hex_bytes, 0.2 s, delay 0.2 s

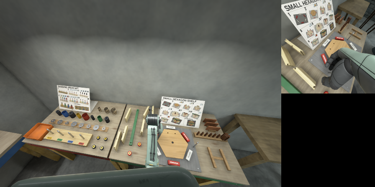R 90 751 394, -43 87 25, 90 44 1, 35, tips 20 29 148, 30 83 150, 8 83 150, -14 48 80. Base. Head 86 42. Camera 939, 0 67 74, 100 0 0

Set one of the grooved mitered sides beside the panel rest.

800800800800800800B12800800800800800800800800800800800800800800934800800
